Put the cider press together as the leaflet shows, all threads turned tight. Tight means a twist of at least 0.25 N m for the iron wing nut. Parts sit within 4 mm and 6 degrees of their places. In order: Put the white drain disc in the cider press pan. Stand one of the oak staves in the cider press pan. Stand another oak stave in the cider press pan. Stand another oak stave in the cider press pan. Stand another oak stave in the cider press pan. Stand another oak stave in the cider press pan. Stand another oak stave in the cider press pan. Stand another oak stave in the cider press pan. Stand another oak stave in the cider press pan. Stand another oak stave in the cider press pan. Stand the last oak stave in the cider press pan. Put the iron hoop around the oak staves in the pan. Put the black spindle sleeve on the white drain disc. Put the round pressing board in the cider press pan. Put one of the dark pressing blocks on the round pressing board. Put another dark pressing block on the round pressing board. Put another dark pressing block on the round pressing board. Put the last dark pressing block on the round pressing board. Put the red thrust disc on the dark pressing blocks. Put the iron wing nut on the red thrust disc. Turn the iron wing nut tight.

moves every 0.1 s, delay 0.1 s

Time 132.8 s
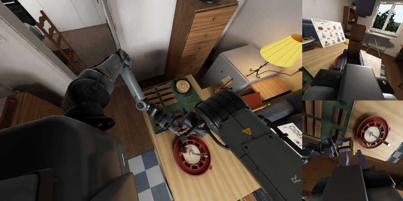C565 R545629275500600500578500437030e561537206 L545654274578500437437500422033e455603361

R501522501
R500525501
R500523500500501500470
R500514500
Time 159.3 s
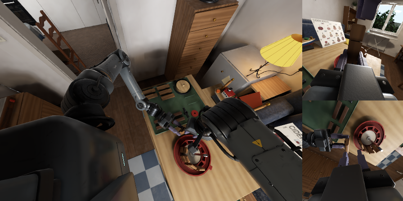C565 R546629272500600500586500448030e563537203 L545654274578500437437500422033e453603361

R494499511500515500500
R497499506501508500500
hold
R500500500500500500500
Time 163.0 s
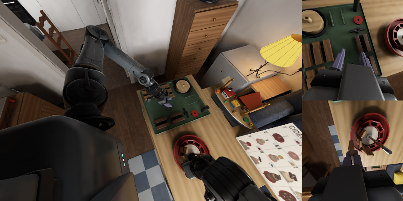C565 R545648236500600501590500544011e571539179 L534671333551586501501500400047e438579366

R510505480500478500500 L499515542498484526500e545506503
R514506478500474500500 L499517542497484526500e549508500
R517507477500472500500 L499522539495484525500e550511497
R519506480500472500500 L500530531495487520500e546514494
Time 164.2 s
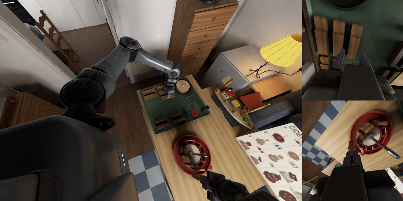C565 R565655219499600500514500599011e573543159 L533695359500600500535500406047e469589364

R526507504500470500500
R526507508500470499500e503507508
R526507511500471499500e504511510
R523508514500473500500
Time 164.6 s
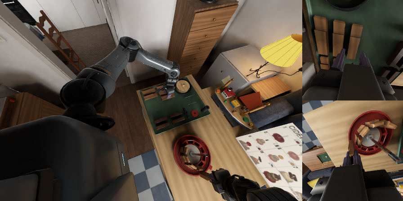C565 R579659222500600500464500593011e575548161 L533694359500600500535500406047e469589364

R519508515500475500500
R509510517500482500500
R499513516500490500500
R495516513
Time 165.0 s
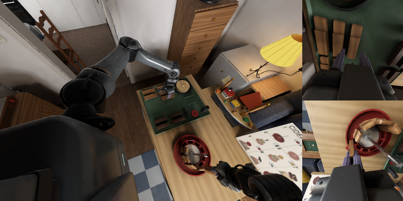C565 R583664229499600500440500580011e576551169 L533694359500600500535500406047e469589364

R496516508
R497512504
R499506501
R500502500
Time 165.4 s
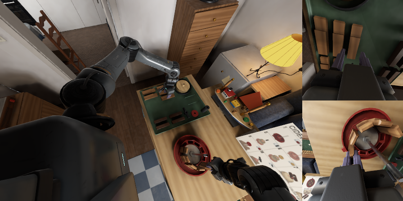C565 R582669231500600500440500580011e576554172 L533694359500600500535500406047e469589364

R500501500500499500500
hold
hold
R500504499 L500512500
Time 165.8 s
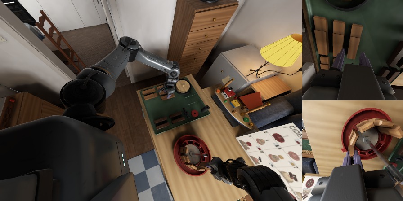C565 R582669231500600500439500579011e576555172 L533694359500600500535500406047e469589364

R501510499501501500500 L499523499
R500513499e502513499 L498527498
R500513500e503518496 L499524499
R500510500 L500514500
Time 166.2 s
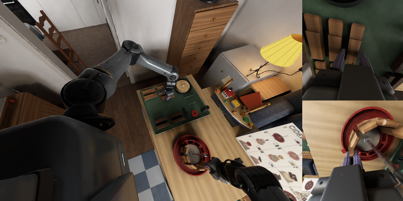C565 R582675231499600500440499580011e577561172 L532705358500600500535500406047e472594362

R500507499500500500519 L500505500500499500460
R500503500 L500500500500500500460
L500499500500500500460
L500499500501500500460
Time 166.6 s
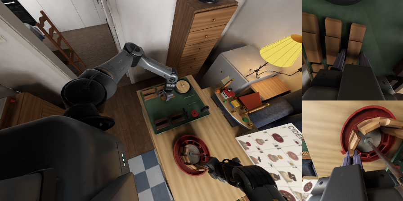C565 R582677231499600500440499580018e577562172 L532707358500600500536500407034e472594362

L500500500500500500466
hold
R500498500 L500498501
R500488500 L500487500
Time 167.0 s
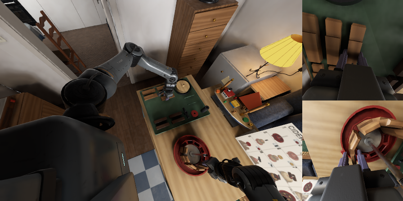C565 R582677231499600500440499580030e577562172 L532707358500600500536500407033e472594362

R500475500 L501474499501500499500
R501461500 L502464493502502496500
R500451500 L502460485502506493500
R500445500 L503465474503510487500
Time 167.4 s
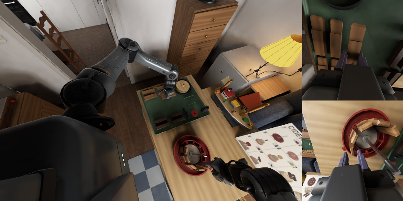C565 R582664231500600501440499580030e577556169 L533695356504600502533501406033e468590364

R499445502e490466492 L505473464504513481500
R493450507499498500500e490470499 L505479457504515478500
R487458515499497500500e491475507 L506480456503516476500
R479470526500496500500e493481520 L506481455501516476500
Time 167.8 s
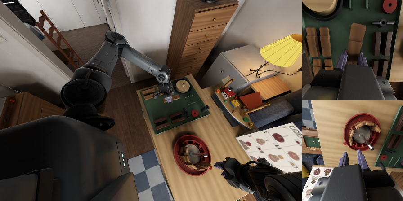C565 R579638234500600501438500578030e572539166 L535681338537593504511500401033e449584367

R471482535500495500500e494487531 L506481455500516476500
R466490541500494501500 L506481455499516476500
R465493543500493501500 L506481456497516475500
R464495544500493500500 L506481456496516475500
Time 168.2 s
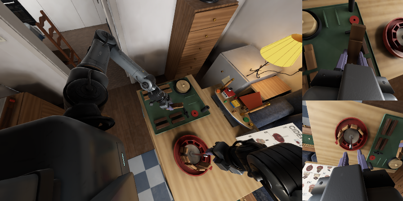C565 R565632251499600500431499572030e569535182 L538673318567574491487500401033e439583366

R464495544500494500500 L506482457495516476500
R466495542500494500500 L506482456493516476500e506514498
R469495539500494500500 L506481456492516476500e512518497
R475496530500495500500 L506481456491516477500e515520497
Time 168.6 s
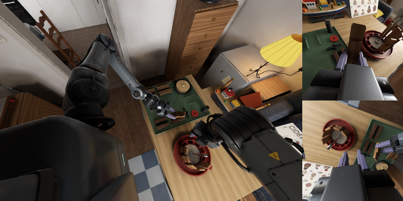C565 R549630269500600500424500566030e563535200 L541664299583545468464500407033e440588365

R482497521501497500500 L506482456489516478500
R491499511501498500500 L506482457488516480500
R497500503500499500500 L505483460488514482500
L504487468490511486500
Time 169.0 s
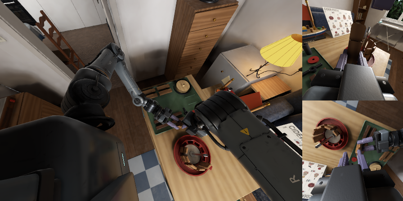C565 R544629275500600500422500563030e560535206 L544657283583515446445500416033e446597364

R501500500 L503491477493508490500
L501495489496505495500
hold
hold
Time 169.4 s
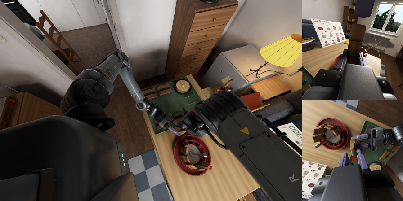C565 R545629275500600500422500563030e560535206 L545654274577500437437500423033e452604361

hold
R500510500
R500521500
R500525500
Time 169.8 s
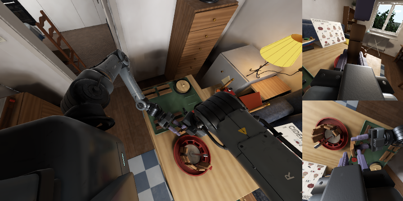C565 R545634275500600500422500563030e561538207 L545654274578500437437500422033e452604361

R500522500500500500470
R499514500
hold
hold
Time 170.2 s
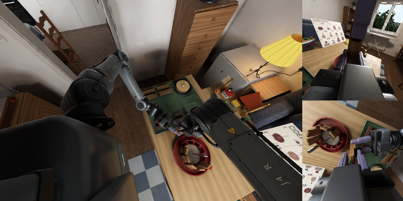C565 R544640275500600500422500563026e561542209 L545654274578500437437500422033e452604361

hold
hold
L500500500500500500517
hold
hold
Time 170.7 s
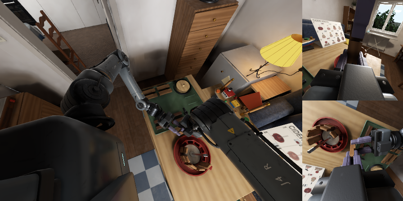C565 R544640275500600500422500563011e561541209 L545654274578500437437500422033e452604361

hold
hold
hold
R501500499 L498500501
R505503494 L490500509
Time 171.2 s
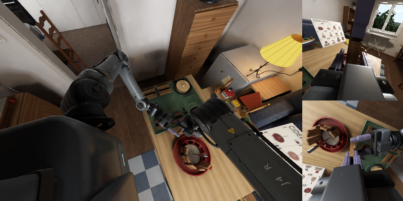C565 R544640275500600500422500563011e561541208 L545654274578500437437500422050e452604361

R510508490500502500500 L481501519501499501500
R514519487500505500500 L474505532505495506500
R518530484500509500500e511516489 L473508543508490511500
R518539484501513500500e513523488 L478511548511487516500
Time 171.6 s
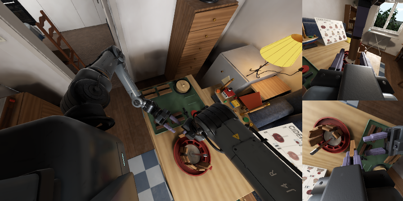C565 R550646270500600500426500567011e565546204 L536655285581508441441500419050e440593364

R519542484500514500500e512527490 L484513548512485520500
R518536483500510500500e510523490 L486514547512484522500
R516528482500505500500e509516487 L484514547511483523500
R511521486e506512491 L483514546509483524500
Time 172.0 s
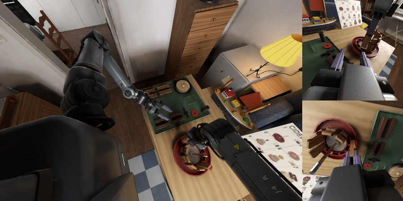C565 R557662263499600500438499579011e570556199 L528661306584542465461500408050e427577364

R505517492e503509496 L482515545507483524500
R502510498 L481514544506484524500
R501505500 L479514542505484525500
R500502500 L477514542503483526500
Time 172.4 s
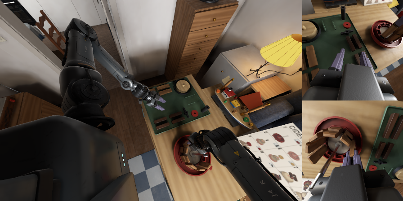C565 R560668260499600500439499579011e571558199 L519667325568572490486500401050e420568362

L475515541501483526497
L472515540500484525500
L469515539498483525497
L468517537496483526500
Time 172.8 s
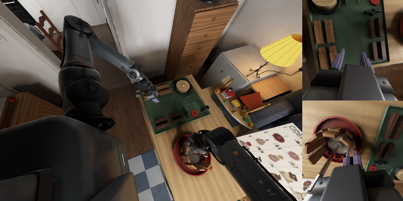C565 R560669260499600500439499579011e571559199 L507673343537593504511500401047e422568362

L470520534495484525500
L476530528495487520500
L482539520495491515500
L489538509497495509500
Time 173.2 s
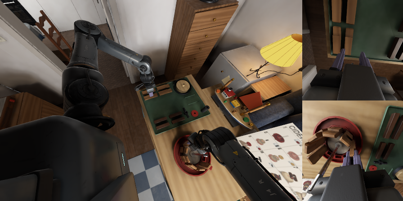C565 R560669260499600500439499579011e571558199 L495684357505600502533500406047e431576365

L496529503
L499517500
hold
hold
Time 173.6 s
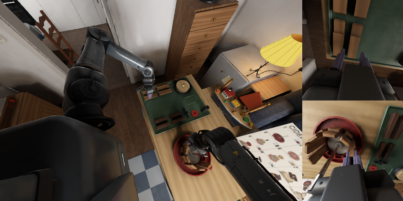C565 R560669260499600500439499579011e571558199 L493695359500600500536500407047e435580366

hold
hold
R500505500500501500500 L501511500
R499510499 L501523500e512508501
R499513499 L500527499
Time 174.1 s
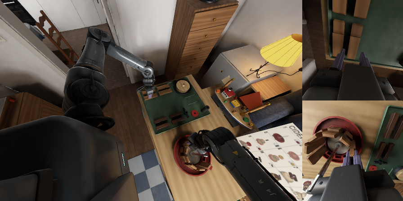C565 R560670260499600500439499579011e571560199 L493698359500600500536500407047e437582366

R500512500 L501523500500500500500
R500510500 L499514499
R500506500500500500519 L500504499500500500460
R500503500 L500500501500500500460
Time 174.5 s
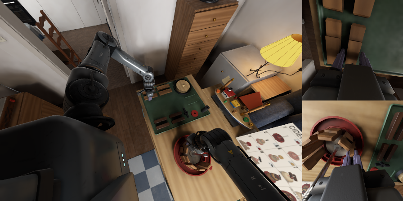C565 R560675259499600500439499579011e571563200 L494706358500600500536500407047e440585366

R500501500 L500500500500500500460
hold
L500500500500500500460
L500500500500500500490
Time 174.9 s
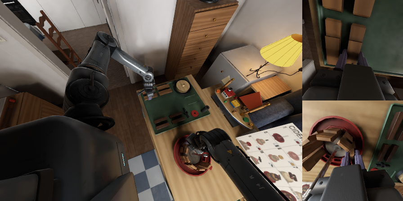C565 R559676260499600500439499579030e571563200 L494706358500600500536500407033e440585366

R500498500 L500498500500500500490
R500486500 L500487500500500500490
R500471500 L501474500500500499500
R499455503500499499500 L504464495501502497500
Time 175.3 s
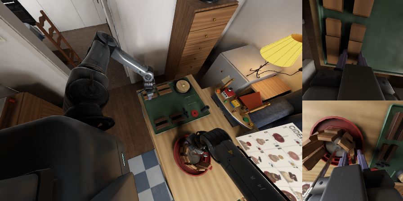C565 R559673259499600500439499579030e571562199 L494704358500600500536500407033e439584366

R495445506500497500500 L508460486502505493500
R489442512500495500500e490462501 L515465474504509487500
R482446519500492500500e485464510 L521474464504513482500
R475451524499489500500 L525479457504515478500
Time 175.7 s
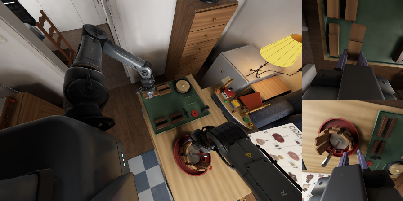C565 R556648263500600501435500576030e567543198 L499686350515599504526500403033e429574365

R474456527499488500500 L526480455503516476500
R478467523500490500500 L526481455502516476500
R485477516500493500500 L527481455500516475500
R492488508 L527481454499516475500
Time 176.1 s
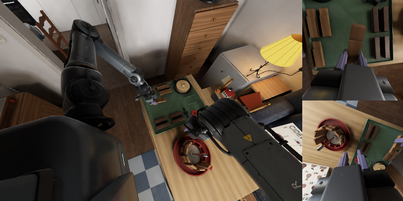C565 R546631273500600500424500565030e560535205 L510678331548588501502500400033e424571363

L526481456498516475500
R500500500 L527481456496516475500
L527481456495516476500
L527482455493516476500
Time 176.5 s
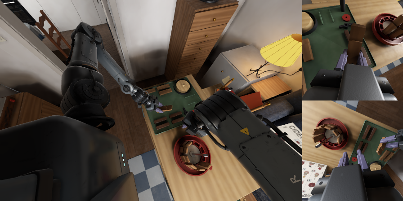C565 R544629275500600500423500563030e559534206 L522669311575564483478500402033e428578364

L527482455492516476500
L526482455491516477500e528531500
L526481455489516479500
L526481457488515480500
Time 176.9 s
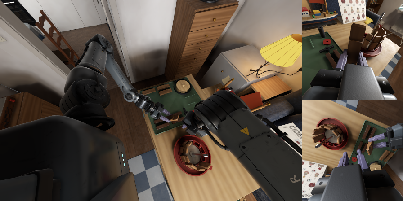C565 R544629275500600500423500563030e559534206 L534661292585532458455500411033e439592364

L523483460488514482500
L518487468490511486500
L513491478493508490500
L506495489496504495500
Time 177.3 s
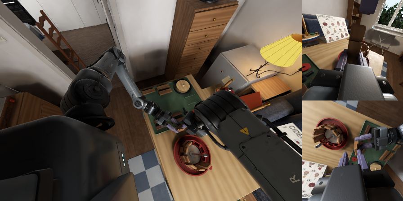C565 R544629275500600500423500563030e559534206 L544655276579503439439500421033e450604361

L502498497
L500500500
hold
R500502500
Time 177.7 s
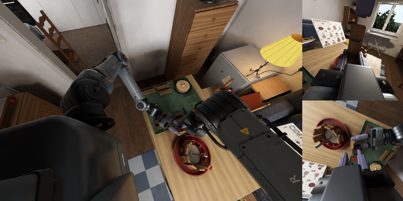C565 R544629275500600500423500563030e559534206 L545654274578500437437500422033e451604361

R500511500500499500500
R500521500
R500525500
R500523501500500501470
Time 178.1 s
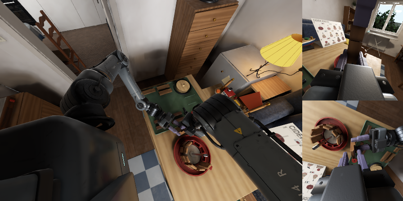C565 R544636275500600500422500563030e561539208 L545654274578500437437500422033e451604361

R501514500
hold
R500500500
hold
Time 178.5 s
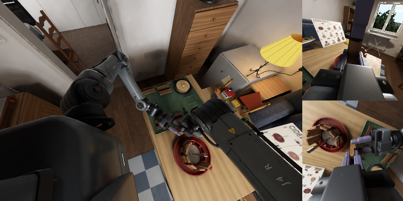C565 R545640275499600500422500563012e561541208 L545654274578500437437500422033e451604361

hold
L500500500500501500517
hold
hold
hold
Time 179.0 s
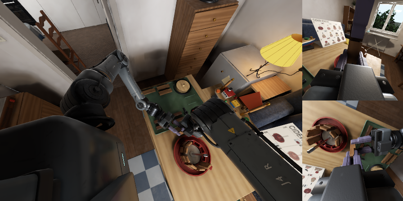C565 R545640275499600500422500563011e561541209 L545654274578500437437500422045e451604361

R501500499 L499500502
R506503494500502500500 L490500509
R513507490500505500500 L481501519501498501500
R519512490501513500500 L477504533505494506500
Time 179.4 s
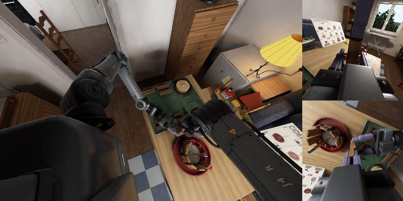C565 R546641273499600500424500564011e563542206 L542654277578500437437500422050e447601362

R523517493500520500500 L478508544509491511497
R524520496500525500500 L485511549511488516500
R525521498500527499500e506516498 L493514550512485520500
R526522498500528499500 L497514549512483522500
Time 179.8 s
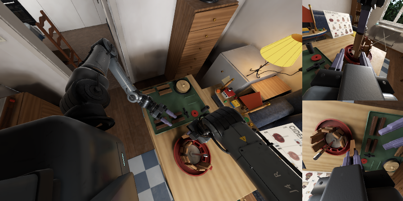C565 R556649270499600500448499585011e567549203 L534658296584524451450500413047e434585364

R524522500500528500500 L497514549510483523500
R522521497500526500500 L497514549509483524500
R520520495500522500500 L497514549508484524500
R515519489500516500500 L496515549506484524500
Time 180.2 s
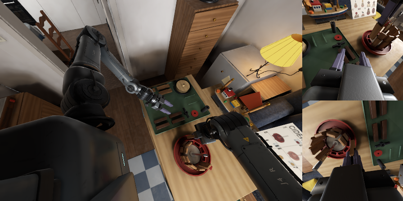C565 R567658270500600500485499599011e569558202 L532664318578558479474500404047e427575364

R509518484500509500500 L496515550504483525500
R504518486500504499500 L496515550503483526500
R501517491 L496514550502484526500
R499511496 L496514550500484526500
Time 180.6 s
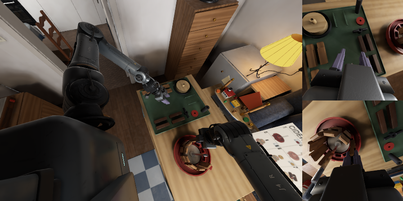C565 R570667264500600500498500600011e572563199 L530671340554584499499500400047e432576365

R500505499 L497515550498483526500e540513506
R501502500 L497517549496483526500
L497520546496484524500
L496530535495487520500
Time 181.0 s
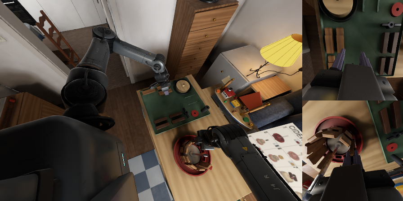C565 R570669264500600500498500600011e572564198 L528677362519598505524500403047e450582367

L498538525495491515500
L498538514497495509500
L500530505
L499518501
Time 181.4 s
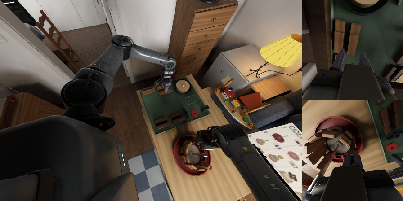C565 R570669264500600500498500600011e572564198 L527692372500600500536500407047e463589365

hold
hold
hold
hold
hold
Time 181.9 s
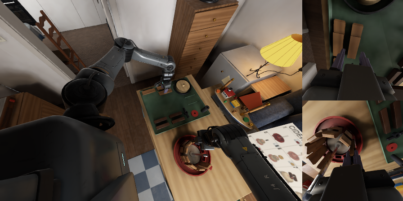C565 R570669264500600500498500600011e572564198 L527695372500600500536500407047e463590365

R500505500500500501500 L501512499
R499510499 L501523499
R499513499 L501527498
R500512500 L501523499
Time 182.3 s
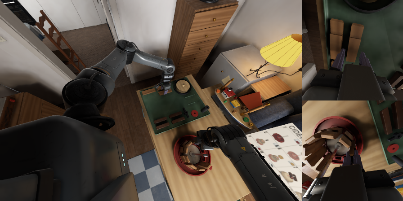C565 R570673263499600500498500600011e572567199 L527702371500600500536500407047e465594363

R500510500 L500514499
R500506500500500500519 L500505500500500500460
R500503501 L500500501500500500460
L500499500500500500460
